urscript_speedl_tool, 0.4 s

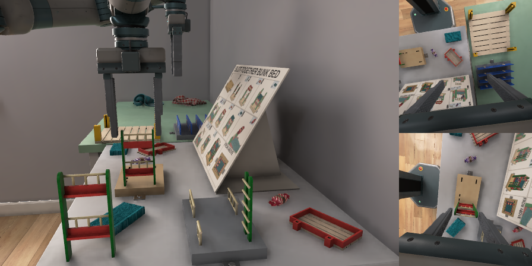R -132 145 632, 1 100 1, 99 -1 12, 78. L -74 40 1014, 0 100 0, -13 0 99, 128. Base. Camera 1085, 0 23 97, 100 0 0

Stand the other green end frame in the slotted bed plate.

speedl(in_tool([-0.122, -0.030, -0.060, 0.03, 0.00, -0.02]), a=5) # right
rq_move(80) # right
speedl(in_tool([0.000, 0.000, 0.000, 0.00, 0.00, 0.00]), a=5) # left
rq_move(0) # left
set_base([0.000, 0.000, 0.000])
